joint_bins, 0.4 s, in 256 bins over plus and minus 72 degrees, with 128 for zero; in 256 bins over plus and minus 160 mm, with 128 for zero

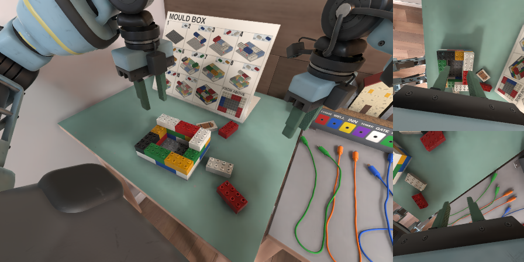R joints 141 0 -93 64 -72 95 -3, 551 41 129, -1 0 -100, 92 -39 -2, 41. L joints 136 68 -76 117 108 -111 -40, 418 340 151, 0 0 -100, 100 -5 0, 41. Torso joints 315. Base. Head 38 43. Camera 208 50 370, 58 44 -69, 61 -79 0

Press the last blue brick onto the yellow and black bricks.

128 128 128 128 128 128 128 94 131 129 130 123 125 125 141 9 128 128 128 128 128 128
